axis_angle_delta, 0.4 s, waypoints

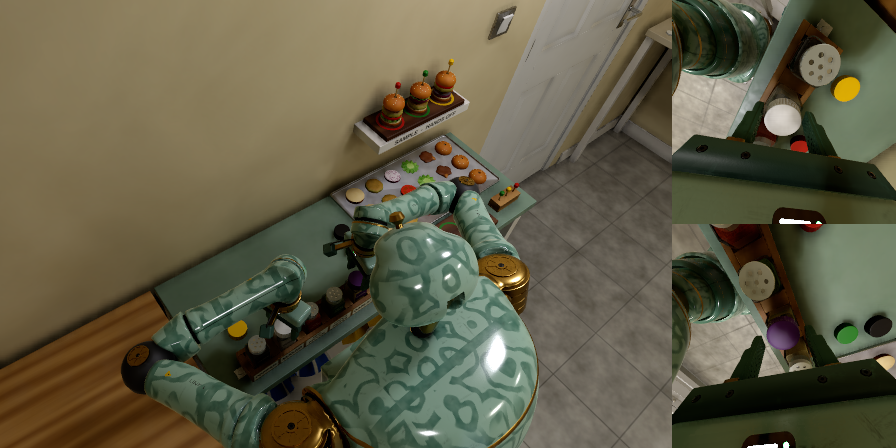R 340 -146 115, 1 -1 -100, 98 -18 1, 56. L 340 74 97, 0 0 -100, 95 30 0, 55. Base. Camera -86 384 1144, 44 -44 -78, -62 -78 9

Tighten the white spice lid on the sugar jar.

right position: 1.4 -1.2 1.2; rotation: 0.00 0.02 1.00 27.0
left position: 0.1 -0.1 0.0; rotation: 0.00 0.00 1.00 52.8
base: 0.0 0.0 0.0
